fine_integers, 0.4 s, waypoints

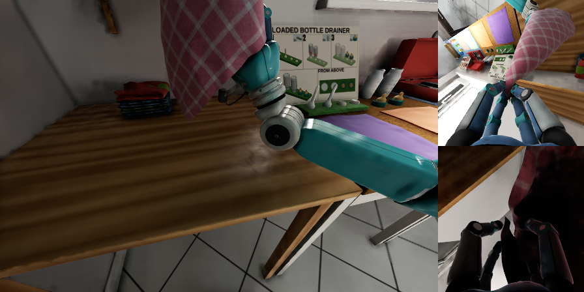R 465 -93 1029, 42 42 81, -90 8 42, 41, tips 0 -27 123, 27 0 123, 0 27 123, -27 0 123. L 460 -48 1295, 22 -61 -76, -42 65 -64, 0, tips 0 5 126, 8 0 124, 0 -8 125, -6 0 128. Base. Head -11 37. Camera 162 -17 996, 78 -16 -61, -20 -98 0
46478,-9348,102898,27,7017,15322,4067,0,-2732,12316,2666,0,12306,0,2674,12298,-2667,0,12271,45982,-4781,129501,-7489,27995,-10619,0,0,455,12565,825,0,12364,0,-815,12515,-580,0,12770,0,0,0,-1998,6489

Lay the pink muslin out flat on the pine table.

46780,-9262,104978,-34,7116,15320,4178,0,-2771,12313,2754,0,12305,0,2745,12294,-2755,0,12270,45963,-4762,129497,-7401,28027,-10591,46,0,-1526,11352,-1340,0,10947,0,1755,10787,2328,0,10988,-22,-3,6,-2003,6487
